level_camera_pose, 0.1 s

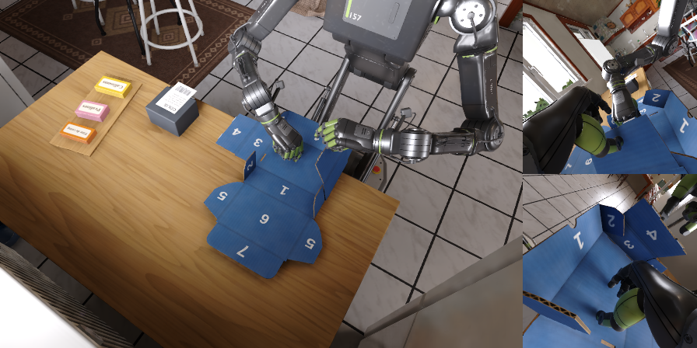R 78 900 619, -4 100 -9, 86 -1 -51, 30, tips 15 16 124, 15 77 126, 6 43 74, -10 40 66, -21 40 59. L 176 769 570, -53 82 20, 77 57 -29, 29, tips 15 -17 124, 15 -78 126, 6 -44 75, -10 -40 66, -21 -39 60. Base. Camera 918, 0 85 52, 100 0 0
R520725405496600491586499449030t500500500i500500500m500500500r500500500l500500500 L544692392447582520577557471029t500500500i500500500m500500500r500500500l500500500 B500500500

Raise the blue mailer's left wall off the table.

R520729405495600492586501449036t498499500i501509500m500500499r499500499 L544692392447582520577557471028t500499501
